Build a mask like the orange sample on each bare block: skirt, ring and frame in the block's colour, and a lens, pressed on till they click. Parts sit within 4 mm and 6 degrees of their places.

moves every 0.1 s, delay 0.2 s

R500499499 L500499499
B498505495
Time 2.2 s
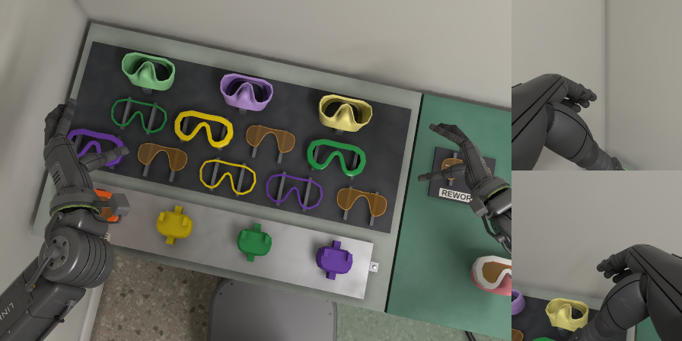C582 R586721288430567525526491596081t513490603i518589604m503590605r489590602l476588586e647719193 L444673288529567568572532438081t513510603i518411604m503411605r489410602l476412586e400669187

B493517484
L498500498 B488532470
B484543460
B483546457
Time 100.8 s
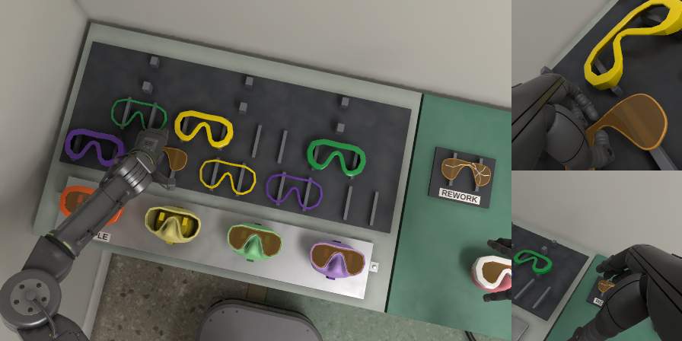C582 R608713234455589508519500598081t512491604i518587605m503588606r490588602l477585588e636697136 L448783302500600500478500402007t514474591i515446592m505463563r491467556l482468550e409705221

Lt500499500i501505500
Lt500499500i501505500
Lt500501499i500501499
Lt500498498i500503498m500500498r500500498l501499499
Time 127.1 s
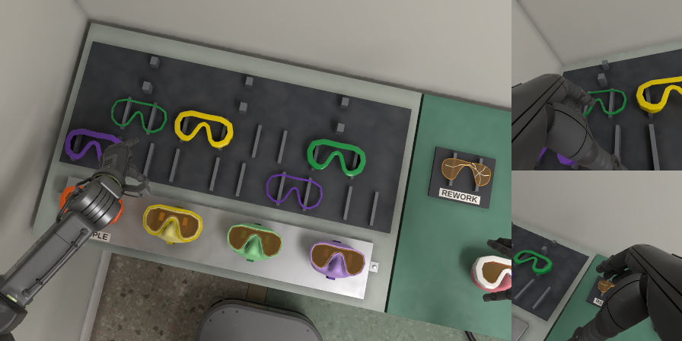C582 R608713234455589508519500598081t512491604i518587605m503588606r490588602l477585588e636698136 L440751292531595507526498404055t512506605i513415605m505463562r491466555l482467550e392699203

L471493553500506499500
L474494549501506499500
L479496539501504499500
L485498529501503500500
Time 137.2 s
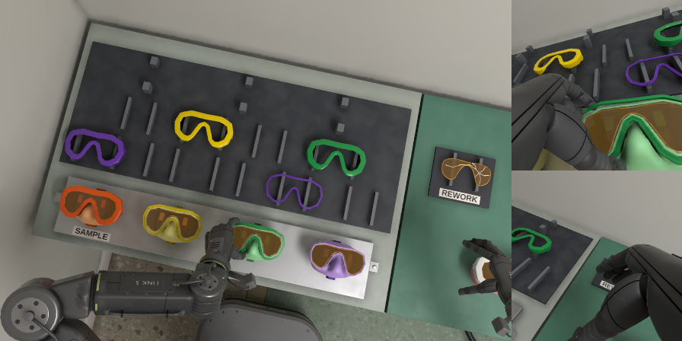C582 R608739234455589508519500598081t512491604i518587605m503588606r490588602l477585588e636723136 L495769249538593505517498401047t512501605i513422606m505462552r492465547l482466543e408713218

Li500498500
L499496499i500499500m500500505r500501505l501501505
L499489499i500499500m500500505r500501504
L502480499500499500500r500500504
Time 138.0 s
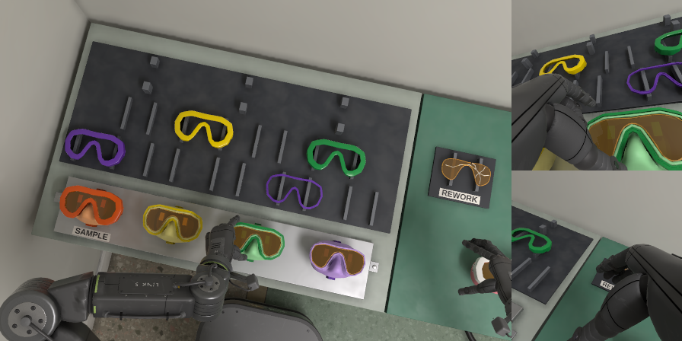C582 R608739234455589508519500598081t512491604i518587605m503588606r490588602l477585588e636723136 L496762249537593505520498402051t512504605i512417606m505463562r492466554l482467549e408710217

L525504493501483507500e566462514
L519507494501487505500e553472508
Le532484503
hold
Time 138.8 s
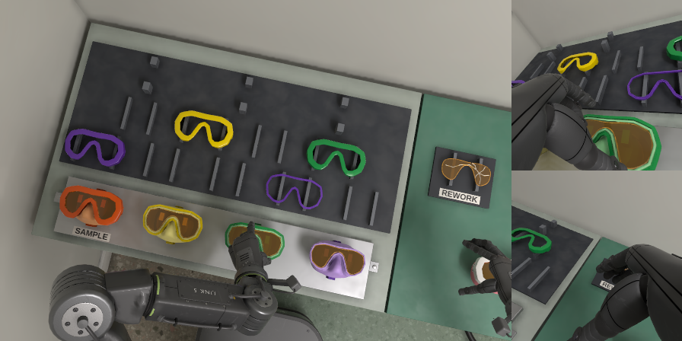C582 R608739234455589508519500598081t512491604i518587605m503588606r490588602l477585588e636723136 L506760246525596514542502409051t512504605i512417606m505463562r492466555l482467550e435690223

Lt500495500i500504500
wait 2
Lt500501500i500499500
Lt501488501i501512501m500500499r500500499l500500499
Lt500499500i500501500m500501500r499500500l500500501
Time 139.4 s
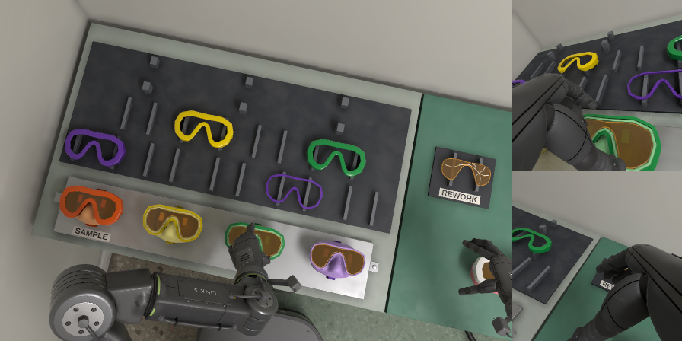C582 R608739234455589508519500598081t512491604i518587605m503588606r490588602l477585588e636723136 L506761246525596514542502409044t512499605i512421606m505463562r492466555l482467550e435690223

Lt500491500i500508500l501500500
Lt501476496i501523497m500500498r500500498l500500499
L499503499t500498500i500502500m500499500r501500500l500500499
L498509499500501499500t500510499i500491499m500500501r500500501l500500501e502501501
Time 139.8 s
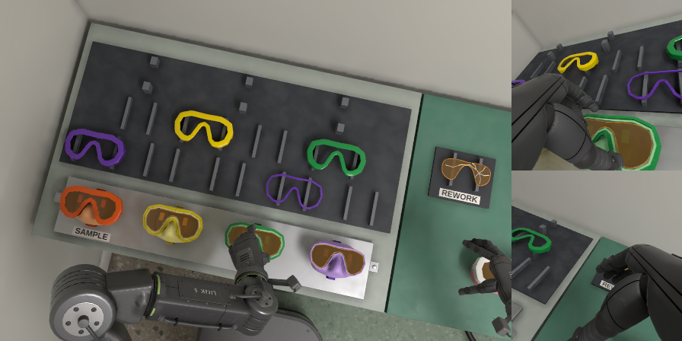C582 R608739234455589508519500598081t512491604i518587605m503588606r490588602l477585588e636723136 L506761246525596514542502409037t513494605i513426606m505464562r491466555l482467550e435690223

L498513499l500500501e504500501
L498514500m500500501e507498501
L499513500t500504500e509497501
L499512500e509497501
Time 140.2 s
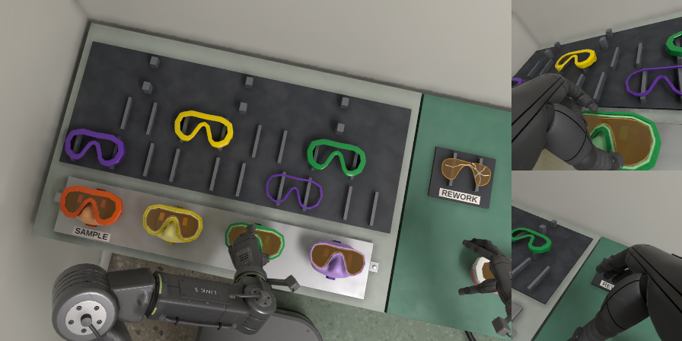C582 R608739234455589508519500598081t512491604i518587605m503588606r490588602l477585588e636723136 L506763246526596514542502409037t513494605i513426606m505464562r492466555l482467550e436690223

L499510499e509497500
L499510499e509496500
L499512499e509499502
L499515500e508503504
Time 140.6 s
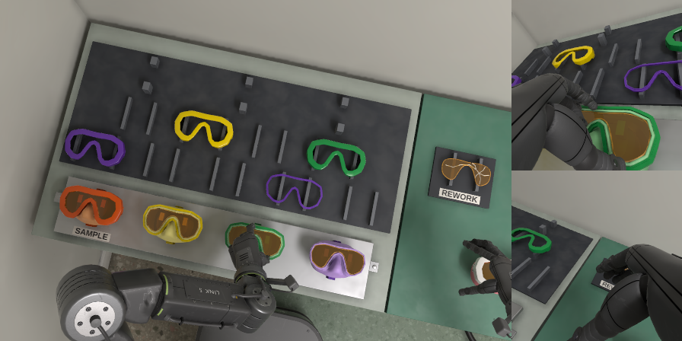C582 R608739233455589508519500598081t512491604i518587605m503588606r490588602l477585588e636723136 L506767246526595514541502409043t513499604i513423605m505463563r491466556l482467550e439689223

L499515501
Lt498499500i498502501
hold
Lt497499500
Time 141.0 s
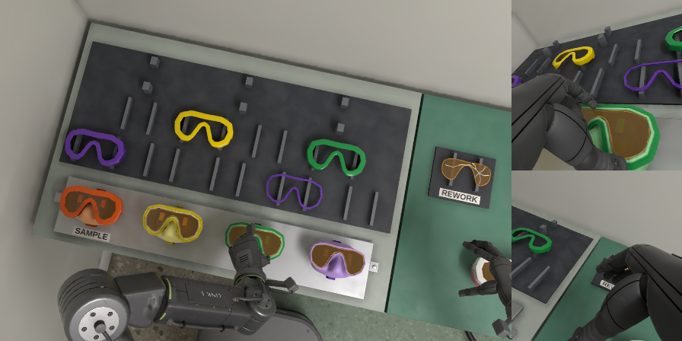C582 R608739233455589509519500598081t512491604i518587605m503588606r490588602l477585588e636722136 L506767245526595516541504409044t514499604i514422605m505463563r491466556l482467550e440687223

Li497503501
Lt496499501
L499508502t496505500i497497500
L499496502t496508500i497494499
L502488513497503498500t496510499i497493499
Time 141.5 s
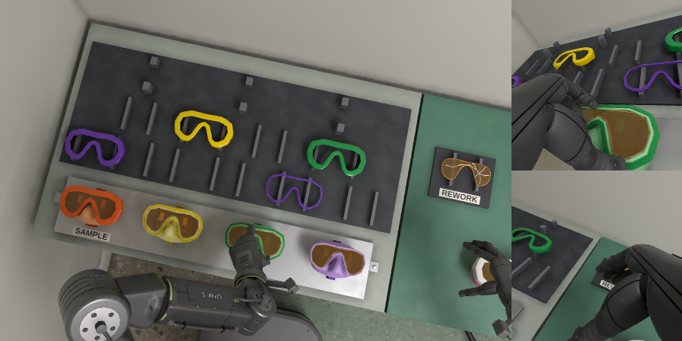C582 R608739233455589509519500598081t512491604i518587605m503588606r490588602l477585588e636723136 L506767245526595517541505409044t514499604i514422606m505463563r491466556l482467550e441687223

L509484531499508494500t497508498i498492498
L516485546500513491500t500502500i501498500
L520493555501515488500t502499501e480530512
L519506557501515488500i502500500
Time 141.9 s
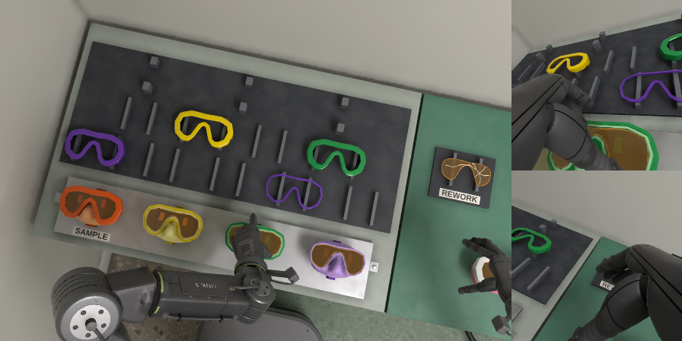C582 R608739234455589508519500598081t512491604i518587605m503588606r490588602l477585588e636723136 L508764252530595513536501407057t510508604i511415605m505463563r491466556l482467550e437688222

L516520552502513489500t502498501
L512526542502511491500
L509525531502508493500
L506518519501506495500
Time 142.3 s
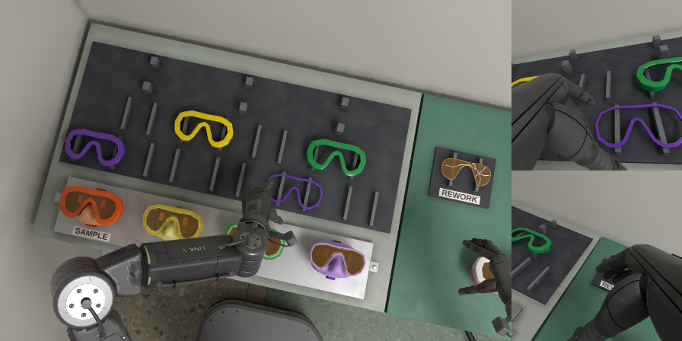C582 R608739234455589508519500598081t512491604i518587605m503588606r490588602l477585588e636723136 L515767271543590507520498402055t512507604i513416605m505463563r491466556l482467550e432698226

L503510509
L500503503501501499500
hold
hold
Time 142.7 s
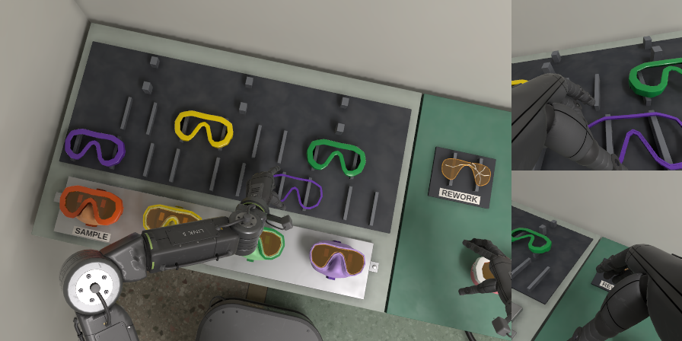C582 R608739234455589508519500598081t512491604i518587605m503588606r490588602l477585588e636723136 L518773277548588504513497401055t513506605i513415605m505463563r491466556l482467550e433706230

hold
L500509500
L500518500e505509505
L500522500e504511505
L499519499e504512505
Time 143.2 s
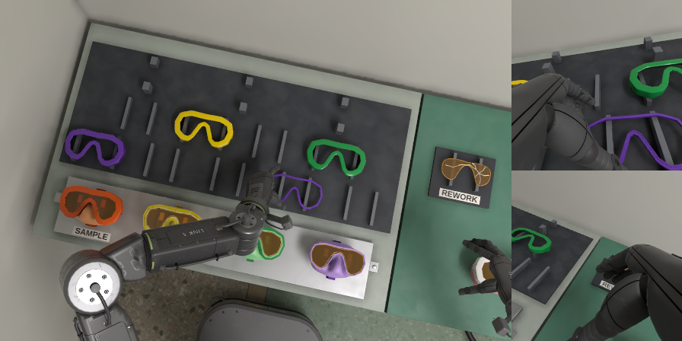C582 R608739234455589508519500598081t512491604i518587605m503588606r490588602l477585588e636723136 L518773277548588505513498401055t513506605i513415605m505463563r491466556l482467550e433706230

L498514499e502509503
L498510499
hold
hold
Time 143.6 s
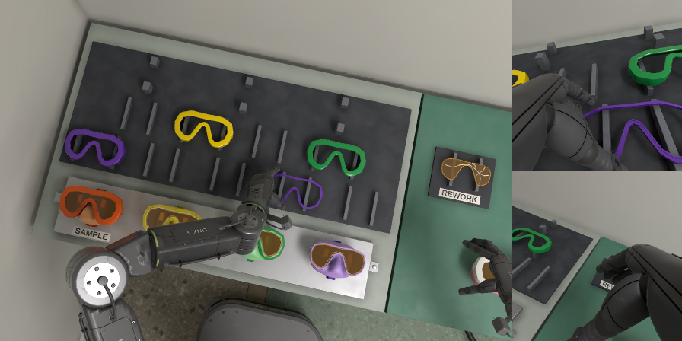C582 R608739234455589508519500598081t512491604i518587605m503588606r490588602l477585588e636723136 L518780278548588505513498401055t513506605i513415605m505463563r491466556l482467550e434710232

hold
hold
Lt500495500i500507500
Lt500490500i500513500
Lt500489500i500513500
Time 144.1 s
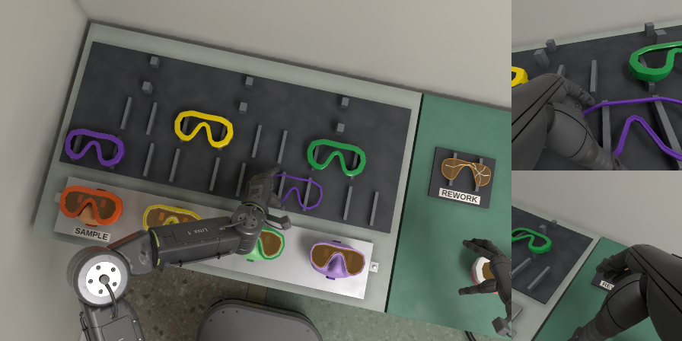C582 R608739234455589508519500598081t512491604i518587605m503588606r490588602l477585588e636723136 L518782278548588505513498401054t513506605i513415605m505463563r491466556l482467550e434711232

Lt500491499i500505500
Lt500499500
Lt500495501i501508501m500500498r500500498l501500499
Lt500491501i501514500m500500497l501500498
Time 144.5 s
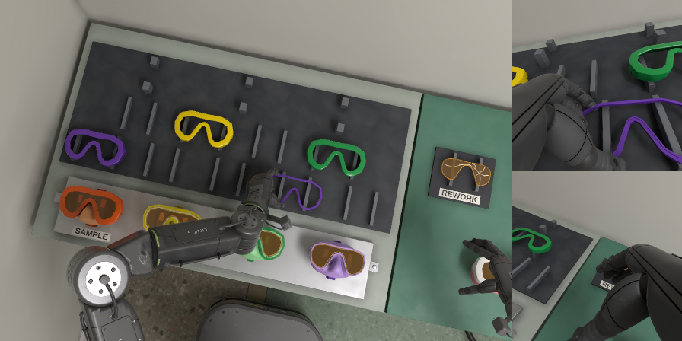C582 R608739234455589508519500598081t512491604i518587605m503588606r490588602l477585588e636723136 L518782278548588505513498401042t513498604i513425605m505463563r491466556l482467550e434711232

Lt500489501r500500497
L499498499t500487500m500500497l501500498
L500495499t500486500m500500497r500500498l501500498
L501488497r500500498
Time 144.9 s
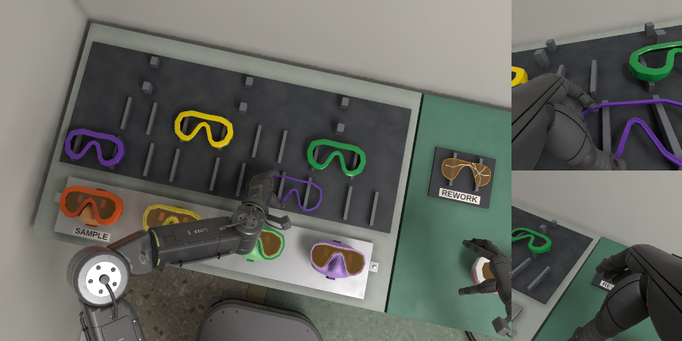C582 R608739234455589508519500598081t512491604i518587605m503588606r490588602l477585588e636723136 L518782278548588505513498401041t513499605i513428605m505463560r491466553l482467548e434711232

L503481493i500512499m500500497r500500498l500500498
L507472485
L513464475m500500498r500500498l500500498e505475493
L520461464t501488501i501512500m500500498r500500498
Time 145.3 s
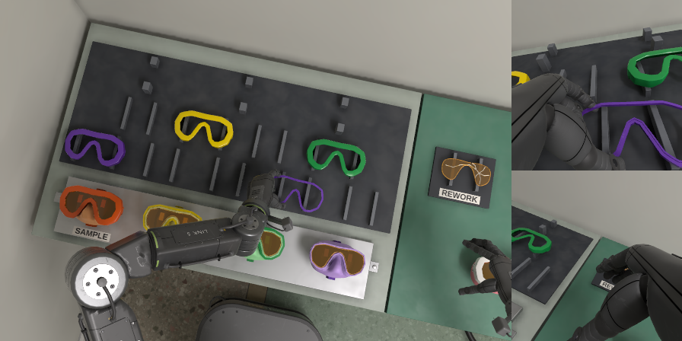C582 R608739234455589508519500598081t512491604i518587605m503588606r490588602l477585588e636723136 L518779277548588505513498401040t512498605i513427605m505463557r492466551l483467546e434709231

L525465455501500500500
L529473449
L530480446t501487500m500499498r500499499l500499499e529480498
L530485446500499499500e534481498
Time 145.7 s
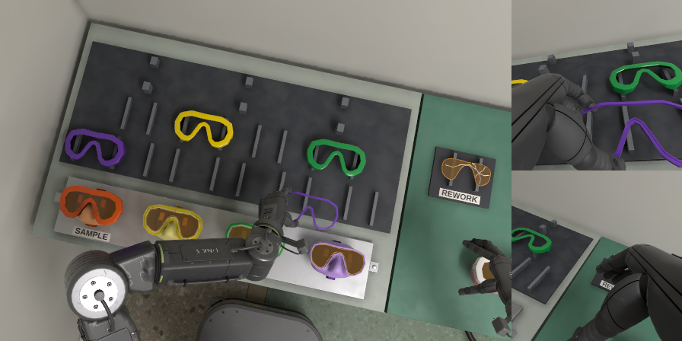C582 R608739234455589508519500598081t512491604i518587605m503588606r490588602l477585588e636723136 L526765264548587506514499401041t513499605i513428605m505463554r492467549l482467545e437701229

L528487448e535483497
L524493456e533489498
L518501467r500499499l500499499e528495499
L511506479
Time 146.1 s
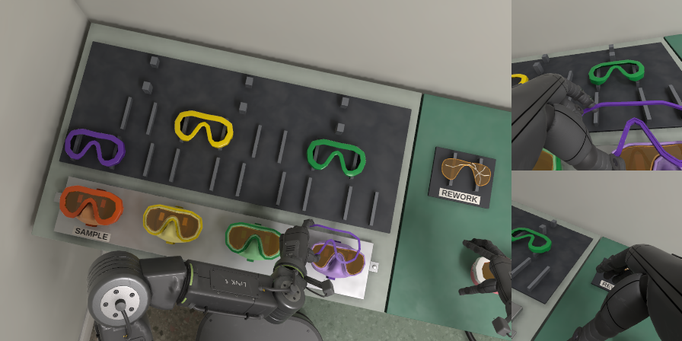C582 R608739234455589508519500598081t512491604i518587605m503588606r490588602l477585588e636723136 L536760245549587507515499401041t513498605i513427605m505462552r492466548l482466544e448694228

L504506489
hold
hold
Lr500499499
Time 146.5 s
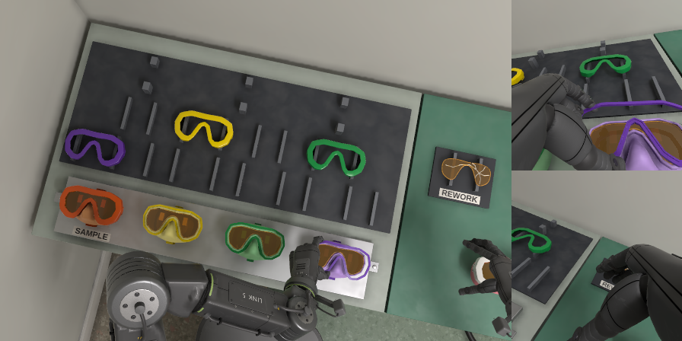C582 R608739234455589508519500598081t512491604i518587605m503588606r490588602l477585588e636723136 L540761238549587507515499401041t513498605i513427605m505462552r492465548l482465543e455692228

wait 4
L498499500
hold
hold
hold
L500506500499499498500
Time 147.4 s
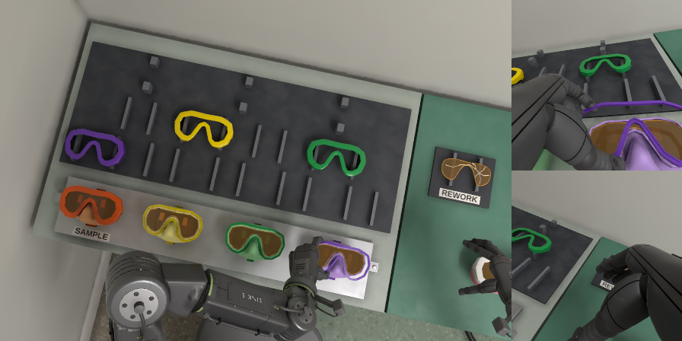C582 R608739234455589508519500598081t512491604i518587605m503588606r490588602l477585588e636723136 L540761239549587506515499401041t513498605i513427605m505462552r492464547l482465543e455693228

L501512500497498495500
L500516500
L499514500
L499511500
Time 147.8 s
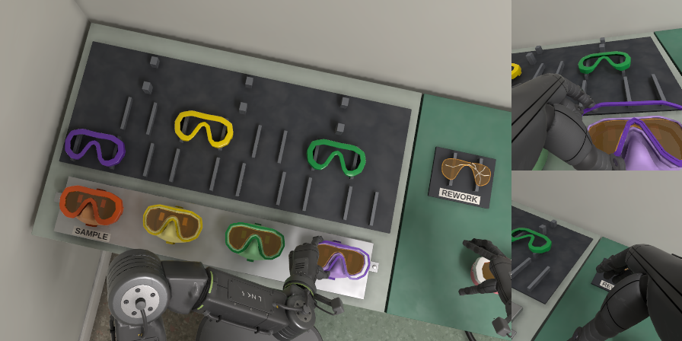C582 R608739234455589508519500598081t512491604i518587605m503588606r490588602l477585588e636723136 L541764239551586505516496401041t513498605i513427605m505462552r492464547l482465543e455694229

L499509499
L499506499
L499505499
hold
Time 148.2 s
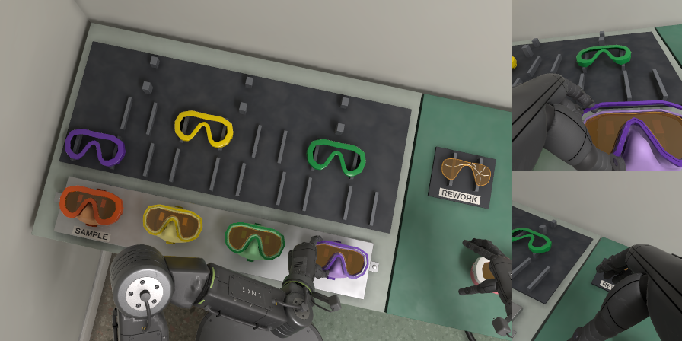C582 R608739234455589508519500598081t512491604i518587605m503588606r490588602l477585588e636723136 L541768239552585505516496401041t513498605i513427605m505462552r492464547l482465543e456698231

hold
hold
Lt501491501i500509500
Lt500497500i500503500
Lt500501500i500499500
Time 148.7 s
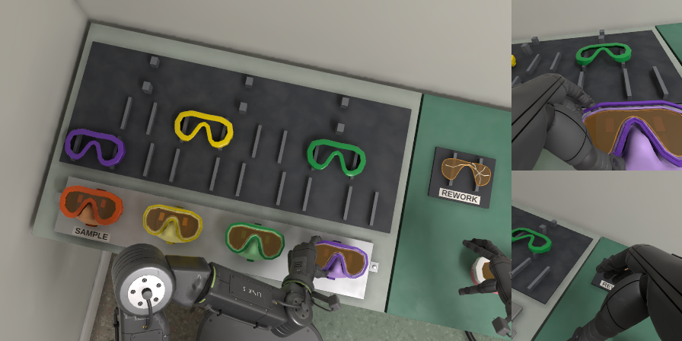C582 R608739234455589508519500598081t512491604i518587605m503588606r490588602l477585588e636723136 L541769239552585505516496401041t513498605i513427605m505462552r492464547l482465543e456699231

Lt500501500
Lt500501500i500498500
Lt500502500i500498500
Lt500505500i500493500m500500502r500501501l500500501
Lt500505500i500492500m500501505r500502503l501502502
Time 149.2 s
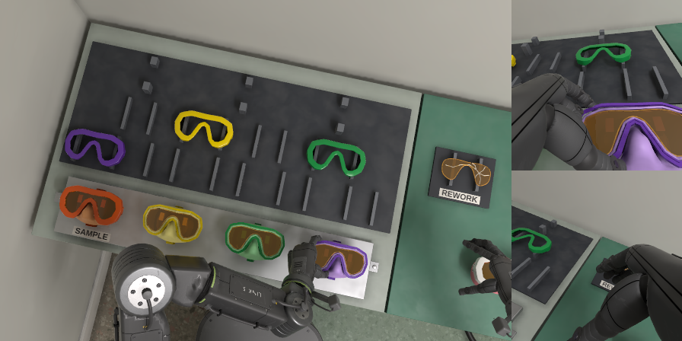C582 R608739234455589508519500598081t512491604i518587605m503588606r490588602l477585588e636723136 L541769239552585505516496401045t513501604i513425605m505462552r492464547l482465543e456699231

Lt500502500i500494500r500501505l500502504
Lt500499500i500498500m500500505r500501504l500501503
L499498499m500500505l500500502
L499493499r500500502l500500501
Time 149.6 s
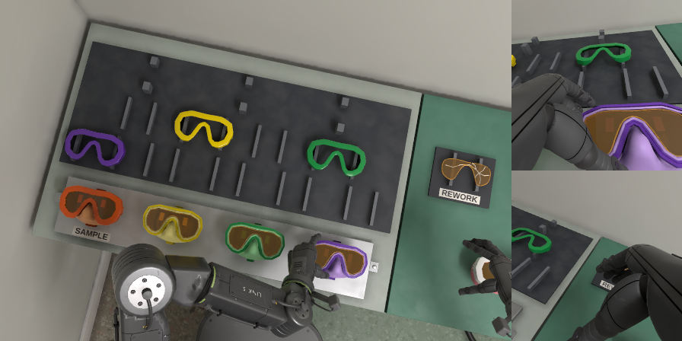C582 R608739234455589508519500598081t512491604i518587605m503588606r490588602l477585588e636723136 L541769239552585505516496401053t513506604i512418605m505463555r492466549l482466544e456699231

L499487499500499500500m500501503r500500502l500500501e498490496
L501476499500498501500m500500502l500500501e500483492
L504470498500497503500r500500502l501500501e505478489
L511474496500493507500r500500502l501500503e521478488
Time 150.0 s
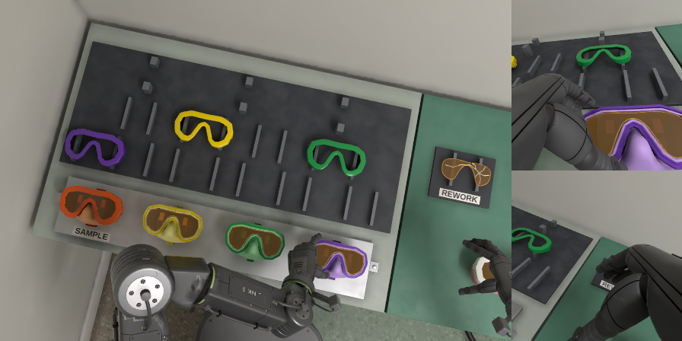C582 R608739234455589508519500598081t512491604i518587605m503588606r490588602l477585588e636723136 L541768239552585505516496401052t513504604i512417605m505463561r492466552l482467547e456698231

L517484495499489511500e540478484
L521492494499487513500e552483483
L522497493499486514500
L520502493500487513500
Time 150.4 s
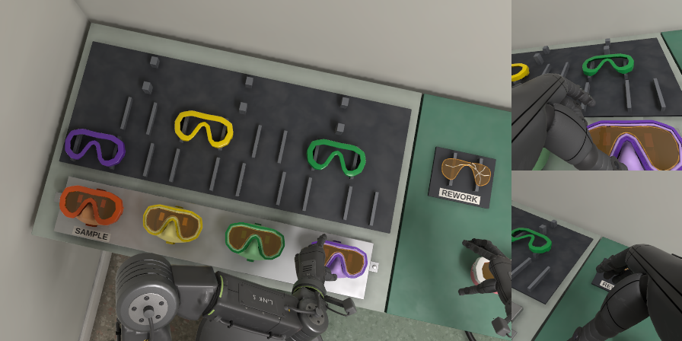C582 R608739234455589508519500598081t512491604i518587605m503588606r490588602l477585588e636723136 L544759238546589508524497403051t513504604i512417605m505463563r492466555l482467550e462690226

L517506494500489511500e546500485
L511506496500493507500
hold
L500500498500499501500
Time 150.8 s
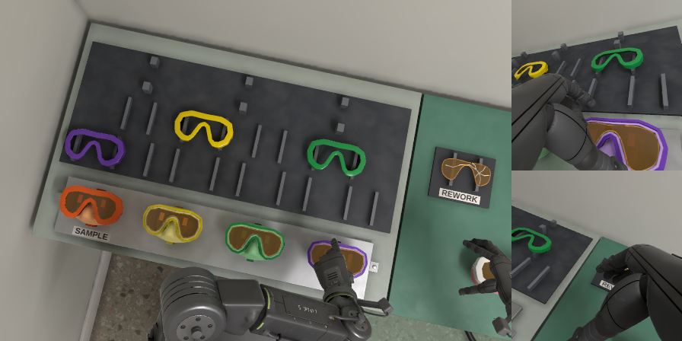C582 R608739234455589508519500598081t512491604i518587605m503588606r490588602l477585588e636723136 L551759236529595513539501408051t513504604i512417605m505463563r492466555l482467550e479688221

L498500499
hold
hold
hold
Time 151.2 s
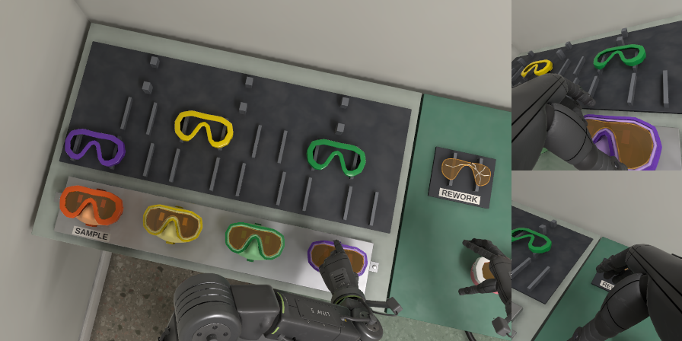C582 R608739234455589508519500598081t512491604i518587605m503588606r490588602l477585588e636723136 L552760236525596514542502409051t513504604i512417605m505463563r492466555l482467550e483687219

Lt500495500i500506500
hold
Lt500495500i500505500
Lt500488501i500511501m500500499r500500499l500500499
L499502500t500499500i500501500m500501500r499500500l500501500
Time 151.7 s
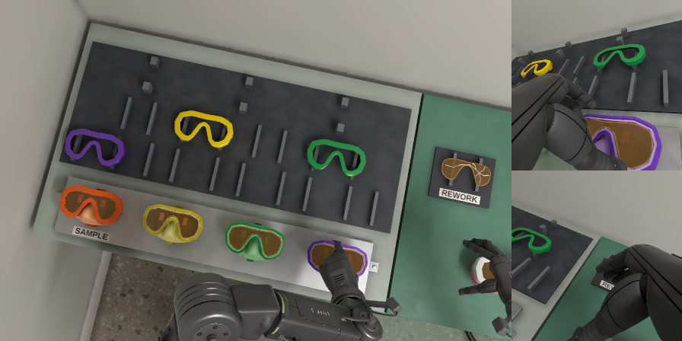C582 R608739234455589508519500598081t512491604i518587605m503588606r490588602l477585588e636723136 L552760236525596514542502409047t513502605i513420605m505463563r492466555l482467550e483688219

L499508500
L499513500i500495499r500500501
L499514500
L498513499i500499500m500499500l500499500e503511506
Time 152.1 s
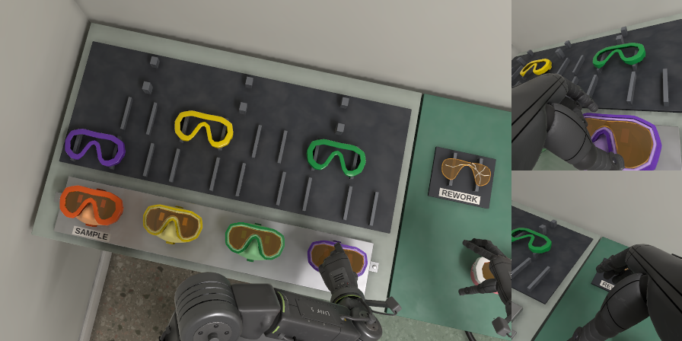C582 R608739234455589508519500598081t512491604i518587605m503588606r490588602l477585588e636723136 L552761236526596514542502409038t513496605i512426606m505464562r491466555l482468550e483688220

L498512499
L498511499
L499510499
L499512499
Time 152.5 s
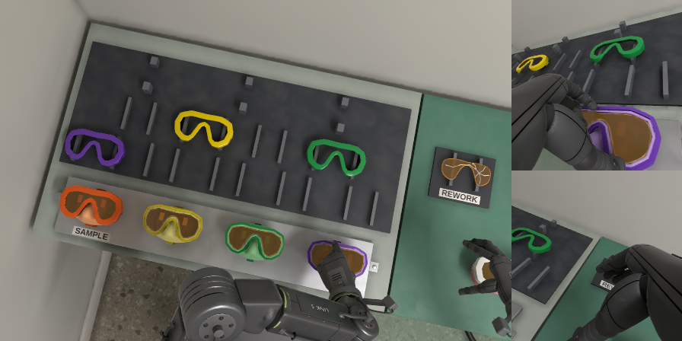C582 R608739234455589508519500598081t512491604i518587605m503588606r490588602l477585588e636723136 L552767236526596514542502409043t513499604i512423605m505463562r492466556l482467550e485691221

L500514500t499499500
L500515501
Lt498499500
Li498503500
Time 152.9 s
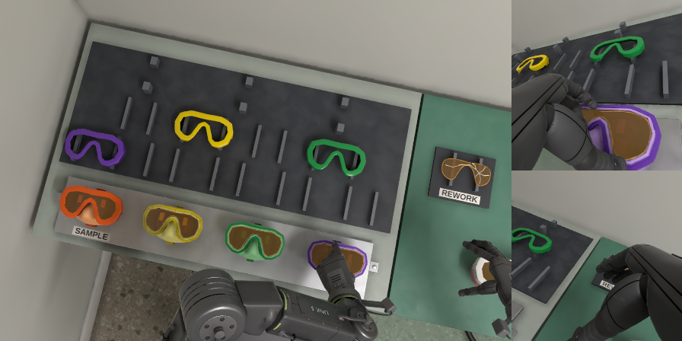C582 R608739233455589508519500598081t512491604i518587605m503588606r490588602l477585588e636722136 L552767235526595516542504409044t514499604i514422605m505463563r492466556l482467550e485692222

Lt497498500
Li497504501
Lt496497500
L499507502t496502500i497499501
L499497502t496508500i497493500
L498484510497503499500t496511499i497490498
